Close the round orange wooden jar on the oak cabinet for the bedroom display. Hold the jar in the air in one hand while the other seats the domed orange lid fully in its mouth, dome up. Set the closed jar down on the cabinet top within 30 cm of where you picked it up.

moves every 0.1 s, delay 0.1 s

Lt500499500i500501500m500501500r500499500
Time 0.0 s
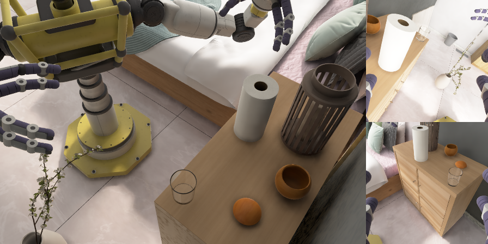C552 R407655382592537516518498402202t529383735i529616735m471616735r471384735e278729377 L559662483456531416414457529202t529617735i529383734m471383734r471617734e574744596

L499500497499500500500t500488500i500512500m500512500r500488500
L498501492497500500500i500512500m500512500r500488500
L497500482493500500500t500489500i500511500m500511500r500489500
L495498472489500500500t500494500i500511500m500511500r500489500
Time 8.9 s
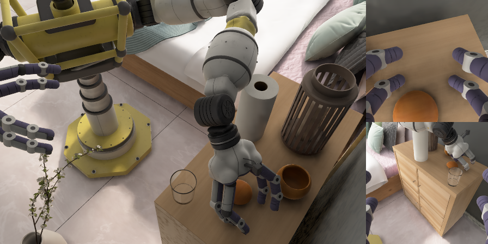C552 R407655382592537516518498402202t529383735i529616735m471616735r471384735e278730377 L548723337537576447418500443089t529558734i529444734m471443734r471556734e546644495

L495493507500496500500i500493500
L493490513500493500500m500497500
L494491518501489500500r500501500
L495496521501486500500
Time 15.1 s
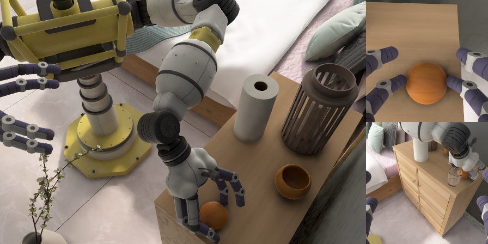C552 R407655382592537516518498402202t529383735i529616735m471616735r471384735e278730377 L523723334551577461438500421106t529566735i529434735m471446732r471553732e522639475

Lm500490502r500511502
Lm500492501
Lm500495501
Lm500497500r500503500
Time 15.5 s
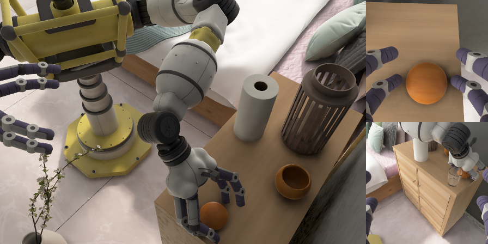C552 R407655382592537516518498402202t529383735i529616735m471616735r471384735e278729377 L523723334551577461438500421106t529566735i529434735m471437734r471563735e522639475

hold
hold
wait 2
R505503498t500512500i500488500m500488500r500512500 L500497500t500509500i500491500m500492500r500509500
R512506496500501501500 L500493500r500510500
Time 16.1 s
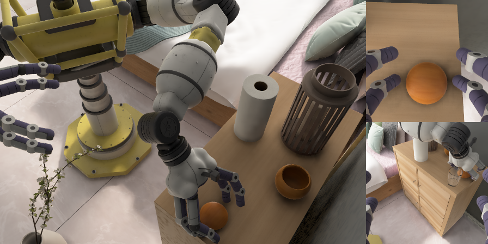C552 R407655382592537516518498402202t529384735i529616735m471616735r471384735e278730377 L523723334551577461438500421106t529566735i529434735m471434734r471566735e522639475

R523510492501503502500t500511500i500489500m500489500r500511500 L501487500499500499500i500493500r500508500
R532513490501505502500t500506499i500490499m500490499r500510499 L502483501499499499500r500502500
R540517487501506503500t500505500i500489500m500489500r500511500 L503477502499499498500
R545520485501507504500t500505500i500489500m500489500r500511500 L506472504499498497500
